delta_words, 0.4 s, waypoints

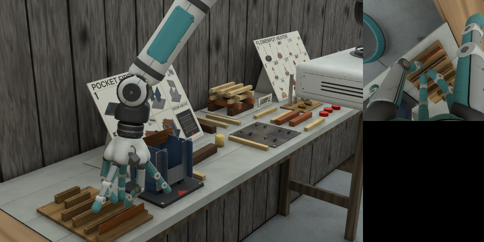R -139 512 953, -13 98 -16, -76 0 65, 18, tips 0 -17 147, 110 -35 132, 10 14 147, -10 14 147, -113 -37 129. Base. Camera 596, 0 32 95, 100 1 0

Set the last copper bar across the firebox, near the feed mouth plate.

R left 1 down 18 near 2 tipaway 0t500500500i504499496m500501500r500501500l500500500 B500500500
